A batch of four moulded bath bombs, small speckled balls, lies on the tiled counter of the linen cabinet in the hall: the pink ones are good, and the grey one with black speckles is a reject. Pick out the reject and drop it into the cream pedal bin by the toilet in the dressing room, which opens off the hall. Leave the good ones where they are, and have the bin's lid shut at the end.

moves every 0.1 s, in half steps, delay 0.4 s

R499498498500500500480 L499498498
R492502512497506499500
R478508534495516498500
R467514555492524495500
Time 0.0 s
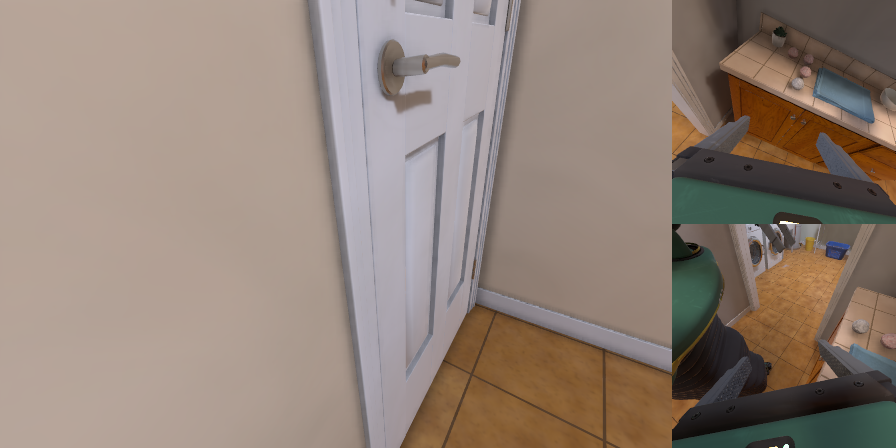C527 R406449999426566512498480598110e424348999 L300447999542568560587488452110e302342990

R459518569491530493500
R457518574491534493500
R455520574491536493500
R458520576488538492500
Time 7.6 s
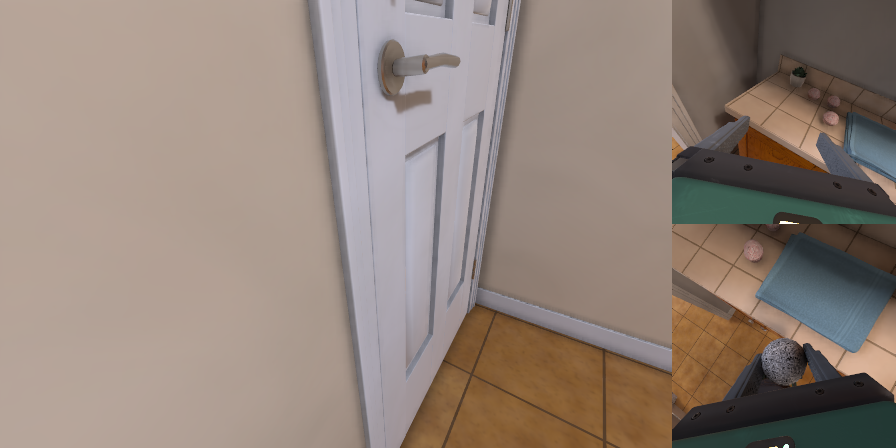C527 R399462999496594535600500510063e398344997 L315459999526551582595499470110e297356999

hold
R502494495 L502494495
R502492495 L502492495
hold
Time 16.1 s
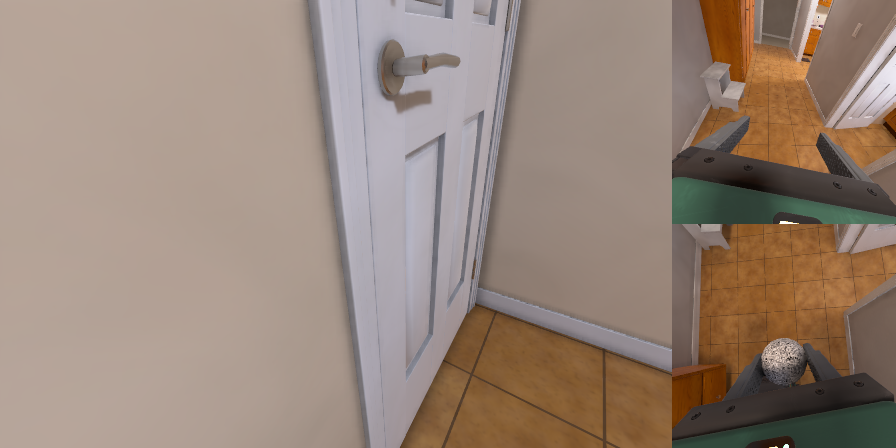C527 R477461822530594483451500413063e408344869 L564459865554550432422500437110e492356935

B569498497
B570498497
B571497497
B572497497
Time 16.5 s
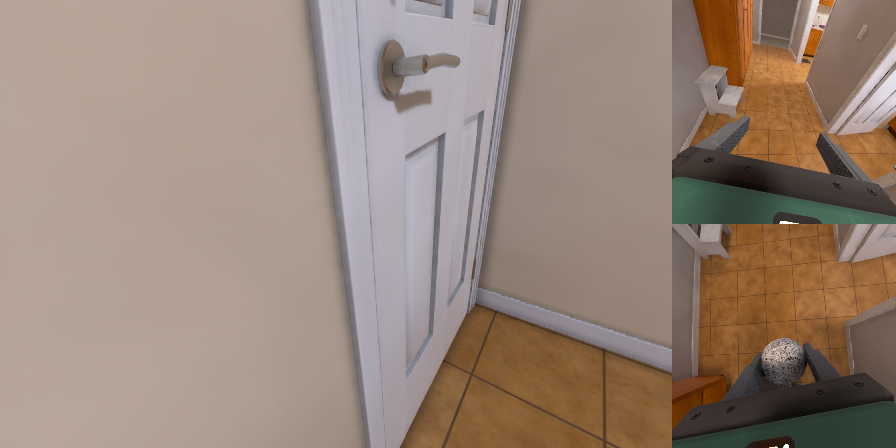C527 R500461803529594483451500413063e431344851 L587459846554550432422500438110e515356917

B573498498
B573498498
B573497497
B573497497
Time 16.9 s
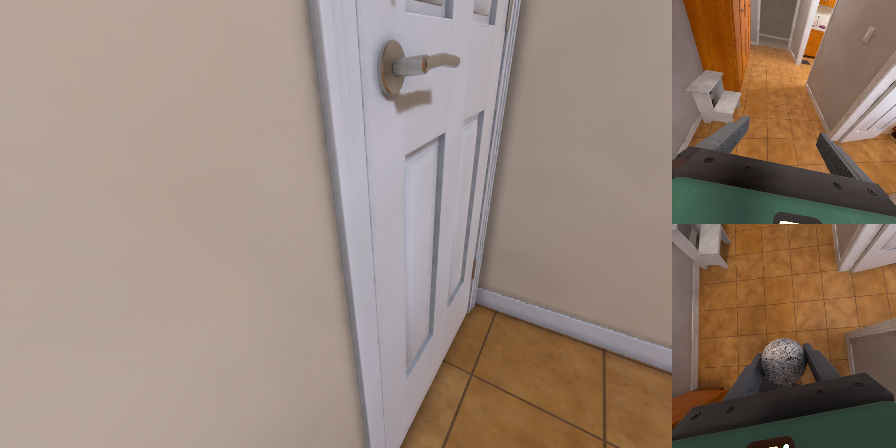C527 R525461783529594483450500414063e456344832 L612459825553550432421500439110e540356897

B574498497
B574498497
B573498497
B572497497
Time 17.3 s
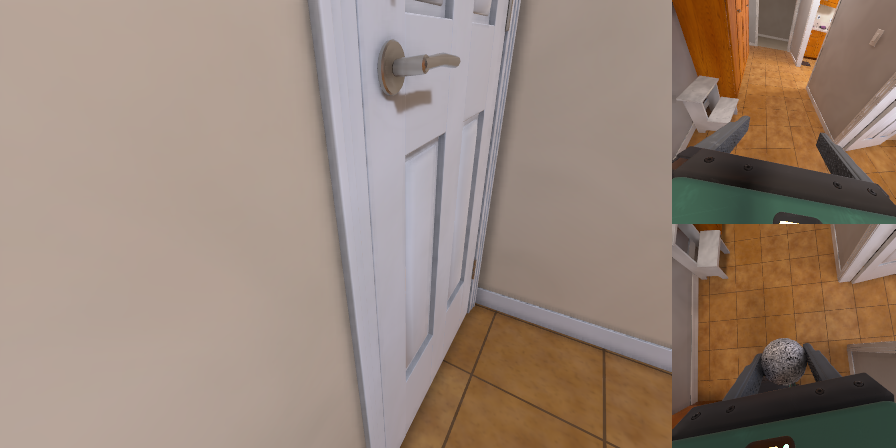C527 R550461762529594483449500414063e481343812 L638459803552550431421500439110e566356875

B572497498
B571498498
B569498497
B568498497
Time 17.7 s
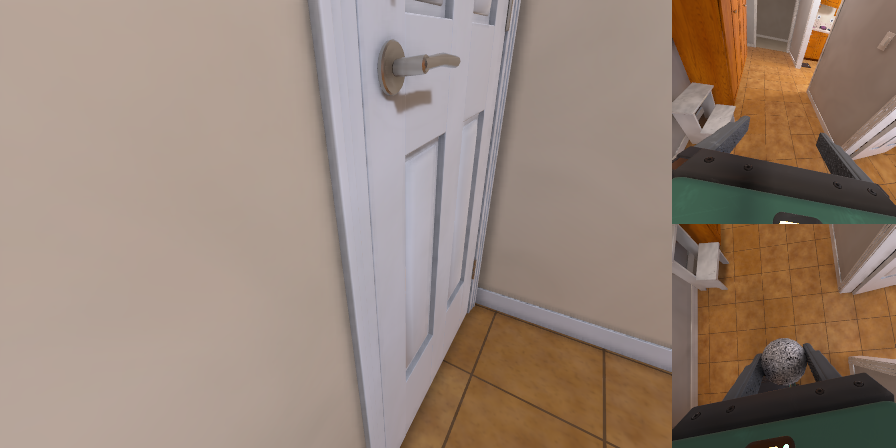C527 R572461743529594483448500414063e507343791 L660459784552550431420500440110e593356854

B567498498
B566498498
B564497497
B562498497
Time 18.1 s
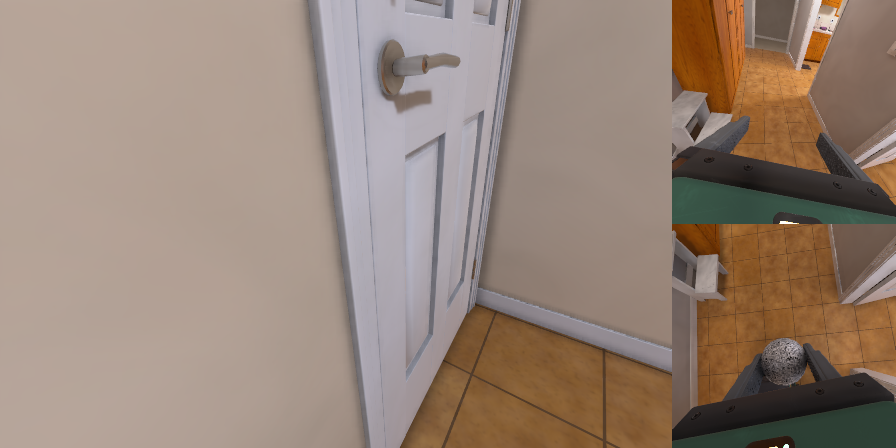C527 R599461720529594482447500415063e531343771 L687459760551550430419500441110e617356833

B559498498
B557498498
B555498498
B553498498
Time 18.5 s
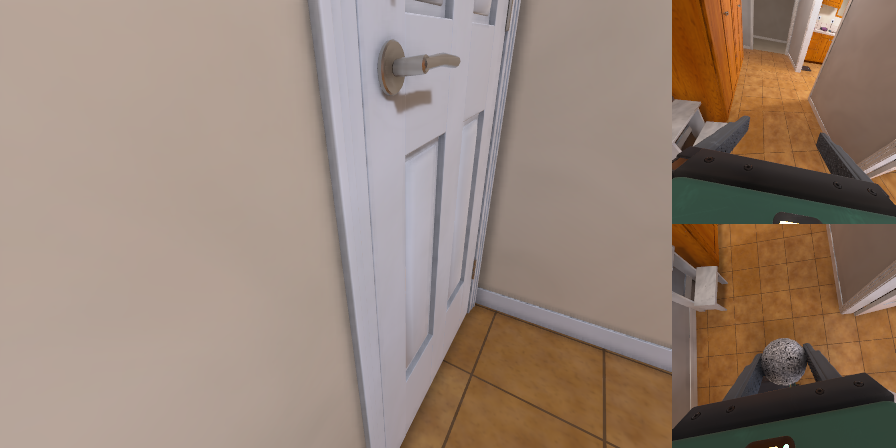C527 R621461701528594482447500415063e554343752 L710459740551550430419500441110e640356813

B551498498
B548499498
B545499498
B542499498
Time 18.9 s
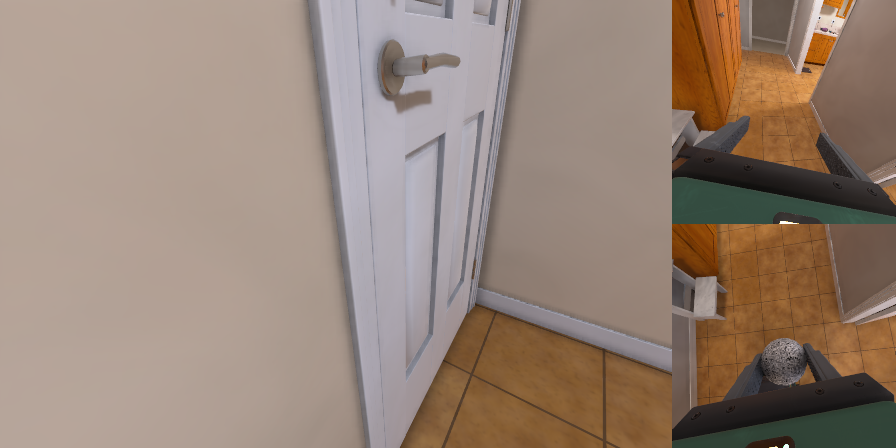C527 R640461684528594482446500416063e573343735 L729459722550550430419500442110e660356796

B539499499
B535499499
B532498499
B529499499
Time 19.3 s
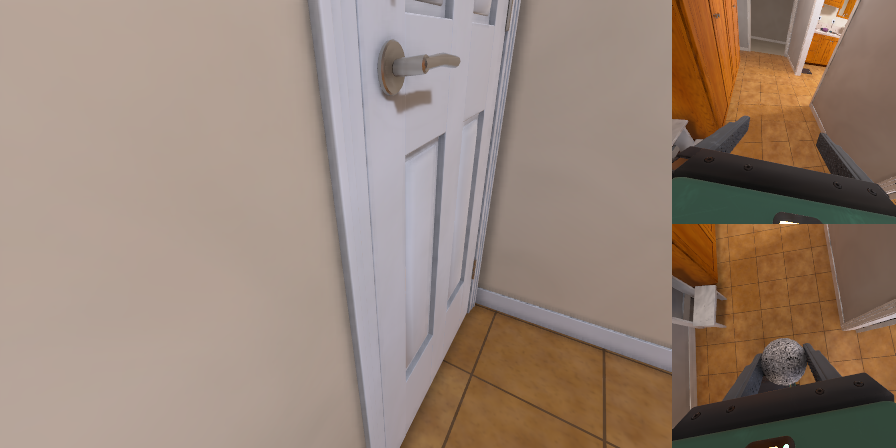C527 R655461670528594482446500416063e590343721 L745459707550550429418500442110e677356781

B526499499
B523499499
B519499499
B515500499
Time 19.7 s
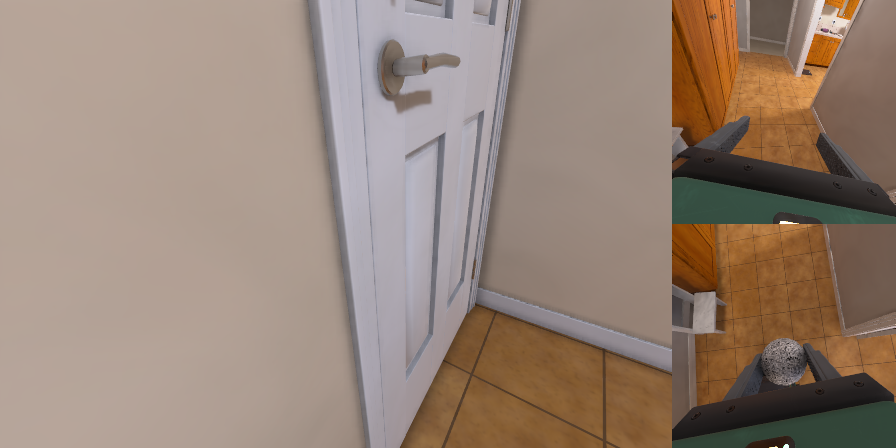C527 R667461659528594482445500416063e602343710 L756459697550550429418500443110e690356770

B512500500
B509500500
B505500500
hold
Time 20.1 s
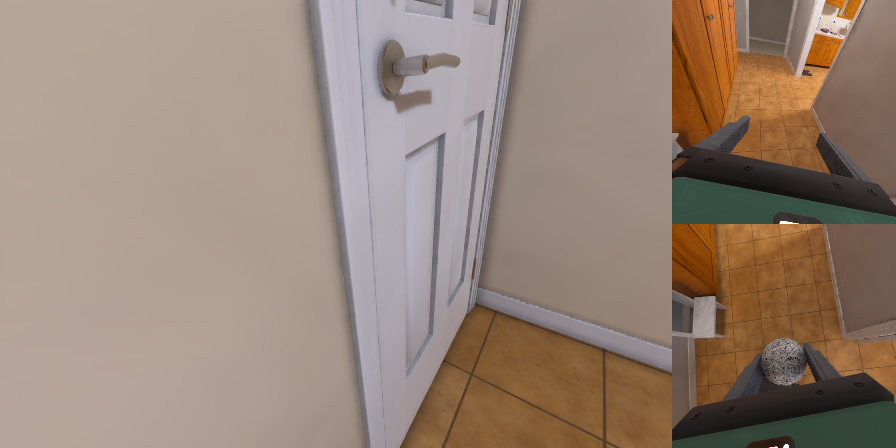C527 R674461653528594482445500416063e609343703 L763459690549550429418500443110e697356763

B502500500
B506500500
B510500500
B513500500
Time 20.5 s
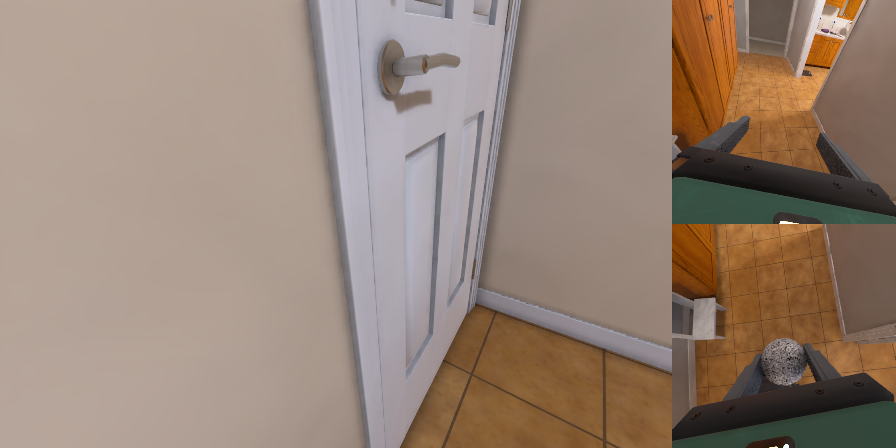C527 R676461651528594482445500416063e613343701 L766459688549550429418500443110e701356761

B516500500
B520500500
B524500500
B527500501
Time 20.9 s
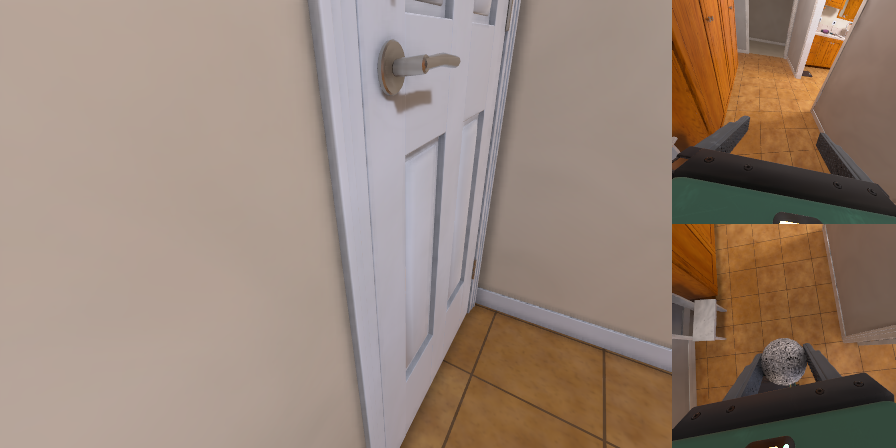C527 R678461650529594481445500416063e615343699 L767458687550550429418500443110e703356759

B530500501
B533500500
B537500500
B540500501
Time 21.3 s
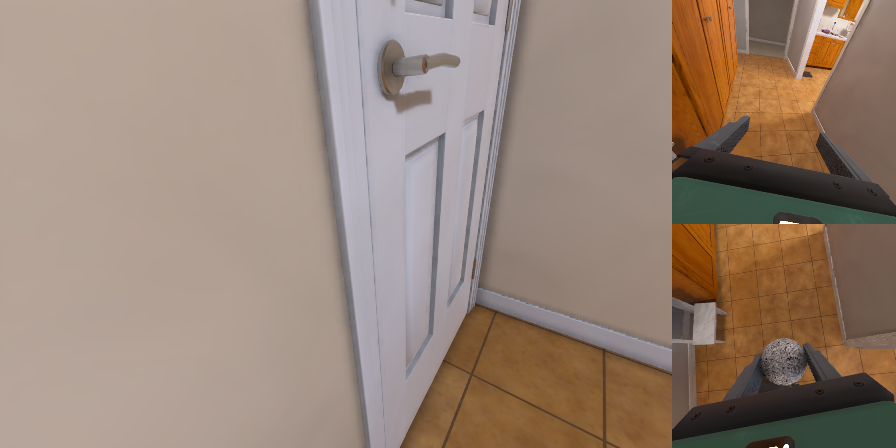C527 R686461643528594481445500416063e622344694 L775458680549550429418500443110e710357753

B543500501
B545500501
B548500501
B551500501
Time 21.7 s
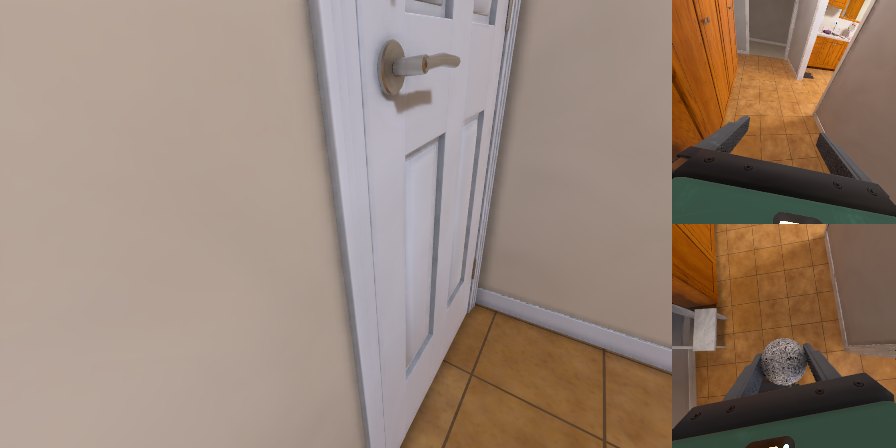C527 R698461633528594481445500416063e633344684 L788459671550550429418500443110e721357744

B554500501
B556500501
B558500501
B560500501
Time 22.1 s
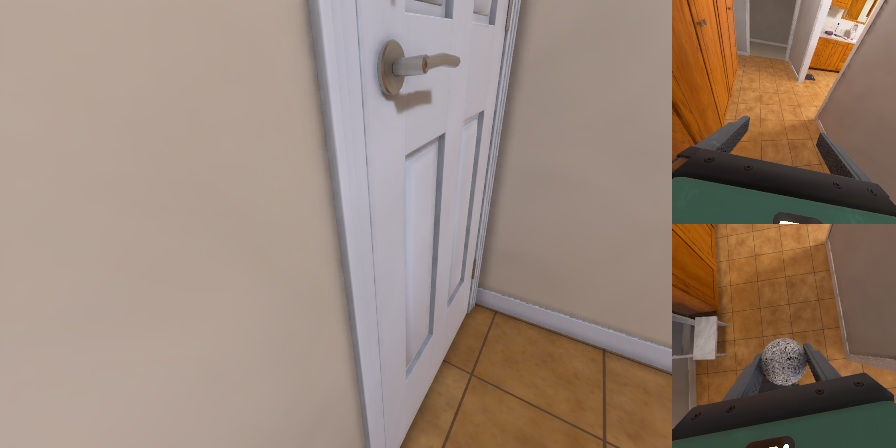C527 R715461620528594482446500416063e649344671 L804459658550550429418500442110e737357732

B562500501
B564500501
B566501501
B568501501
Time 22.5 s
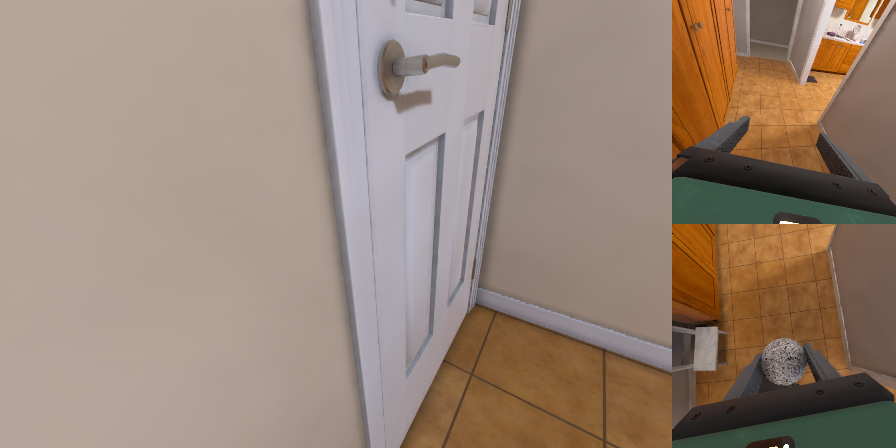C527 R735461604528594482446500416063e669344656 L824459642550550429418500442110e756357716

B569500501
B570500501
B571500501
B572500501
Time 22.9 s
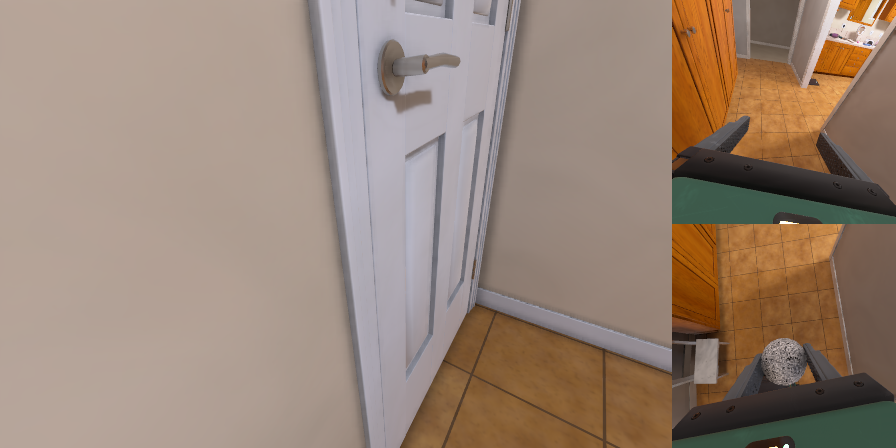C527 R758461586529594482446500416063e692344638 L847459624550550430419500442110e779356698

B572500501
B573500501
B573500501
B574500501
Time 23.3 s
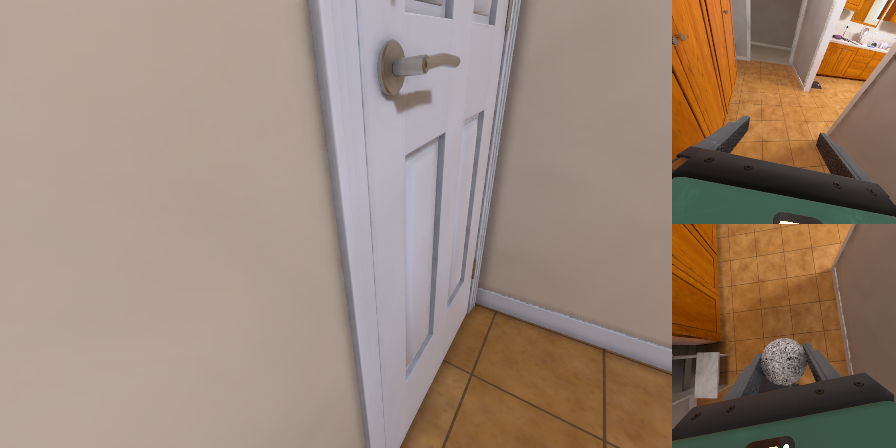C527 R784461567529594482446500416063e717344618 L873459605550550430419500442110e804356679

B574500501
B573500501
B573501501
B573501502
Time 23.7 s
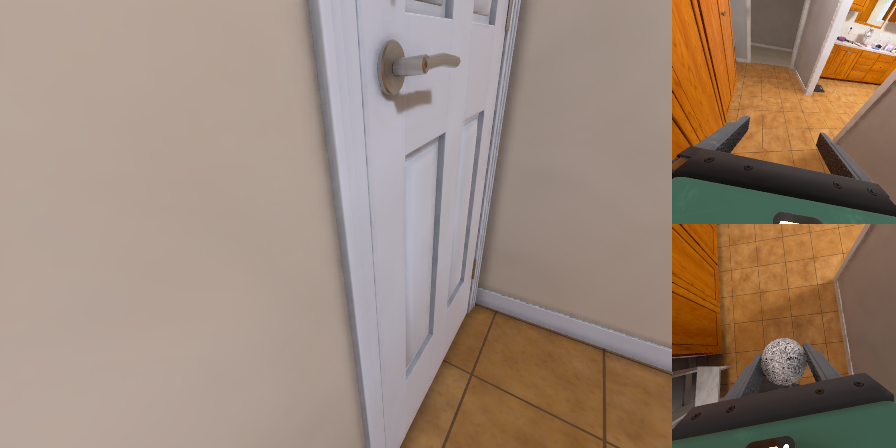C527 R810461546529594482447500415063e742343597 L899459585551550430419500441110e829356659

B572500502
B571500501
B570500501
B569500501
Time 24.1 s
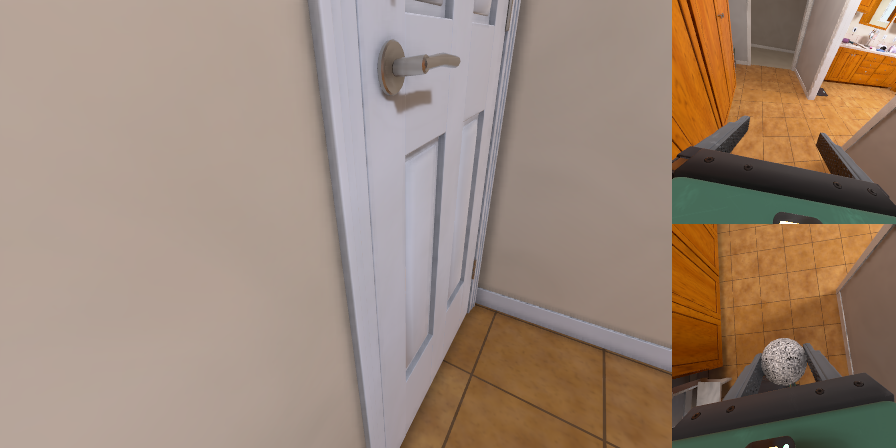C527 R837461526529594482447500415063e769343577 L925459565551550430419500441110e856356639

B567500501
B566500501
B564500501
B563500501
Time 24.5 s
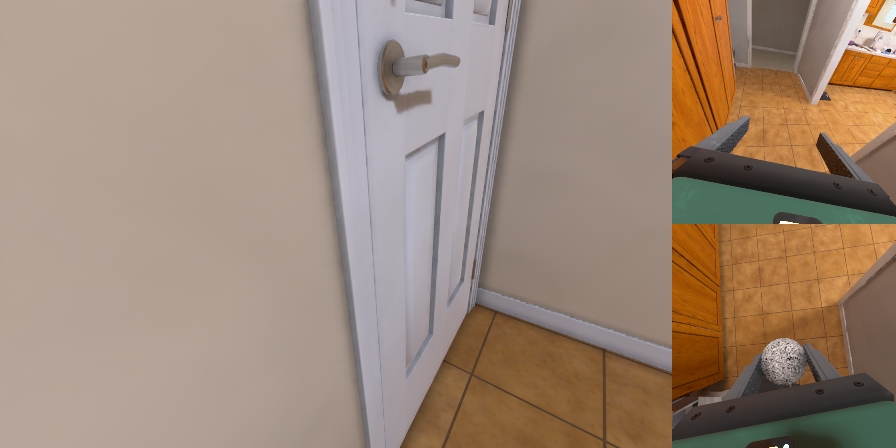C527 R863461507529594482447500415063e795343557 L951459546551550430419500441110e881356619

B561500501
B558500501
B556501501
B554501501
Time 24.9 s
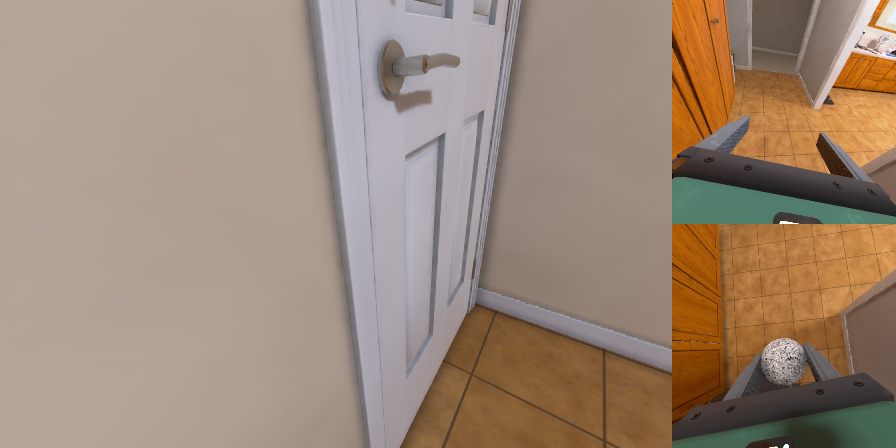C527 R886461489529594482448500415063e818343539 L975459528551550430420500441110e905356601

B551500501
B548500500
B546500500
B543500501
